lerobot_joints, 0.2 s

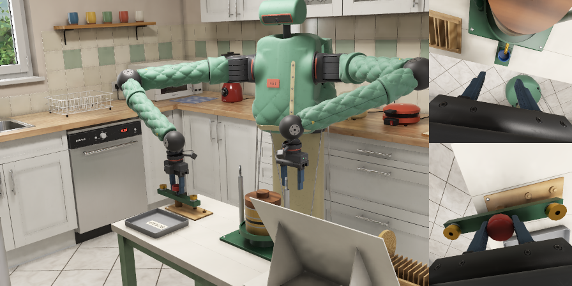R joints 89 59 -116 114 77 -66 -97, 658 -323 84, 0 0 -100, 42 91 0, 47. L joints 95 44 -111 106 88 -72 36, 756 197 184, 0 0 -100, -42 -91 0, 60. Torso joints 741. Base. Camera 2415 627 762, -89 -39 -24, -39 92 -5
{"right_j1.pos": 89.0, "right_j2.pos": 58.7, "right_j3.pos": -115.9, "right_j4.pos": 114.2, "right_j5.pos": 77.4, "right_j6.pos": -66.0, "right_j7.pos": -96.6, "right_grip.pos": 42, "left_j1.pos": 94.8, "left_j2.pos": 44.2, "left_j3.pos": -110.7, "left_j4.pos": 105.5, "left_j5.pos": 88.3, "left_j6.pos": -72.3, "left_j7.pos": 36.4, "left_grip.pos": 55, "t1.pos": 740.5, "forward.pos": 0.0, "left.pos": 0.0, "turn_left.pos": 0.0}

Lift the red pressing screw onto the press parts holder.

{"right_j1.pos": 90.3, "right_j2.pos": 59.4, "right_j3.pos": -114.9, "right_j4.pos": 115.0, "right_j5.pos": 78.8, "right_j6.pos": -67.6, "right_j7.pos": -97.1, "right_grip.pos": 57, "left_j1.pos": 94.7, "left_j2.pos": 44.2, "left_j3.pos": -110.8, "left_j4.pos": 105.5, "left_j5.pos": 88.3, "left_j6.pos": -72.3, "left_j7.pos": 36.4, "left_grip.pos": 55, "t1.pos": 740.7, "forward.pos": -0.1, "left.pos": 0.1, "turn_left.pos": 0.0}
